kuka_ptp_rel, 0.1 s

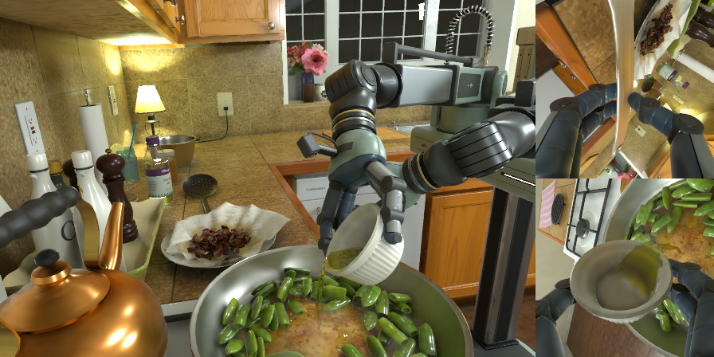R joints -38 94 258 30 -57 106, 632 423 164, 21 70 -68, 33 -71 -62, 78, tips 0 -51 146, 12 47 146, -12 42 146. L joints 26 85 19 58 -78 121, 569 199 114, 51 -67 -54, 67 -8 74, 5, tips 0 12 144, 12 -9 145, -12 -12 147. Torso joints 690. Camera 794 775 370, -15 -94 -31, -98 17 -5

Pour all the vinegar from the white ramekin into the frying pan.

R: PTP_REL {A1 0.00, A2 0.02, A3 1.7, A4 -0.07, A5 -0.19, A6 2.21}
R: GRIP(63.2)
L: GRIP(0.0)
